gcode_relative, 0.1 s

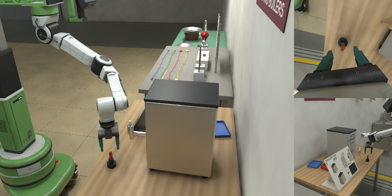R 796 -362 114, 0 0 -100, 91 42 0, 65. Base. Camera 1245 -1320 888, -23 87 -44, 97 25 -3

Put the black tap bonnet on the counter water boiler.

G91 G1 X0.2 Y-0.5 Z-13.8
